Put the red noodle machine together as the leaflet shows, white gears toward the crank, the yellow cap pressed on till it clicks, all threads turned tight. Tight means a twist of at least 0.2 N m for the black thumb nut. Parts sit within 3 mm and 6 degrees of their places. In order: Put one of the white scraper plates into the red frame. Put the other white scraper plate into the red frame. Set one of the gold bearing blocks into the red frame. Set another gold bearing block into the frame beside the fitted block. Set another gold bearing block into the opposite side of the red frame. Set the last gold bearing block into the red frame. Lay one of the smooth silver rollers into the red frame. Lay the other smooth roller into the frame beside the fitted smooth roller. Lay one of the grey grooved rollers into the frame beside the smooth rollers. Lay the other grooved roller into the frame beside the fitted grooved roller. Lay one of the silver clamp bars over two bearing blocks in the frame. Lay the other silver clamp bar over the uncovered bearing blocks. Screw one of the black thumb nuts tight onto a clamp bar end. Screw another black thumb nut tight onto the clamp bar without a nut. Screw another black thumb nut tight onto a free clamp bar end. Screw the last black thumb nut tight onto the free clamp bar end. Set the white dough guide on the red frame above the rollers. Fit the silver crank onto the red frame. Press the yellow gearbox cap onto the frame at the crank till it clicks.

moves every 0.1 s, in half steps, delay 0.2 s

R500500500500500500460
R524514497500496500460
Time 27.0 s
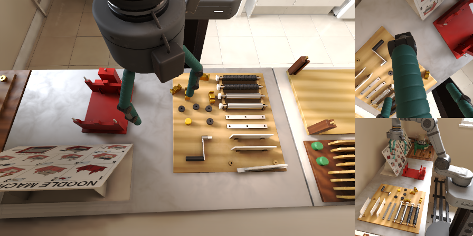C568 R490580296500600500400500497128e499509354

R559534492500490500460
R584546488500486500460
R589550488500484500460
R586550487500484500460
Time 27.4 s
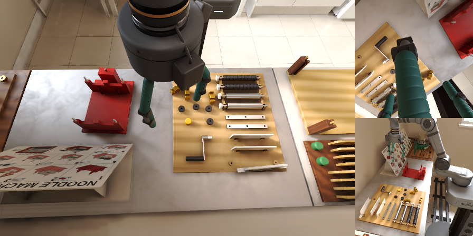C568 R498585295500600500400500492112e502509354

R586548487500484500460
R586548487498484501460
R589548488499484498460
R587548489499484498460
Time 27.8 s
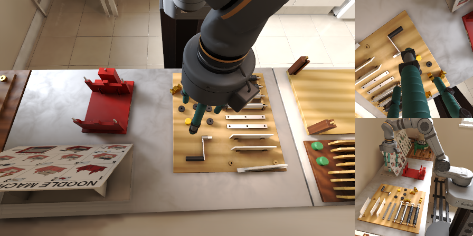C568 R517596292500600501402500480076e512511350

R584550488499484498462
R586550487498484501500
R586548487498484501500
R587548489499484498500
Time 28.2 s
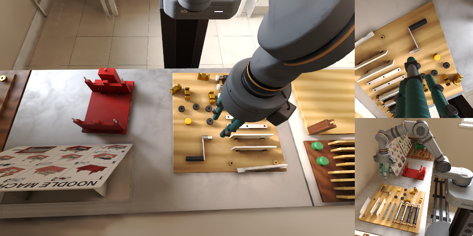C568 R536607290500600501405500468040e522515345

R584548488499486498500
R586548487499486498500
R588550486499484498500
R575552489499486498500
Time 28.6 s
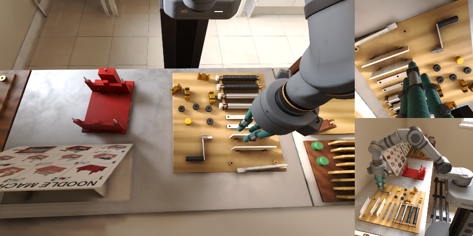C568 R555618287499600501409500458024e535523339

R558552490497488499500
R534542493
R514528496499498498500
R502514499
